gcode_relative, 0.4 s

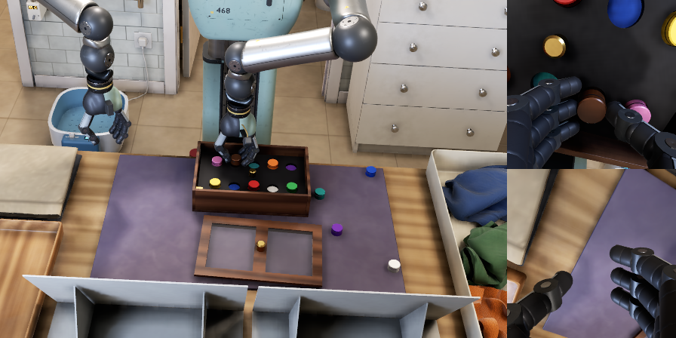R 396 -339 184, 0 0 -100, -50 87 0, 35, tips 0 -27 145, 23 26 147, 0 26 147, -23 25 147. L 335 -10 84, -1 0 -100, 21 -98 0, 23, tips 0 21 145, 23 -18 147, 0 -19 147, -23 -18 147. Base. Camera 1822 -46 1314, -76 4 -65, 1 100 6

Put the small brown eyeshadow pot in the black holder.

T2 G91 G1 X0.0 Y-1.0 Z-4.3 A0.0 B0.0 C0.0 S8.3
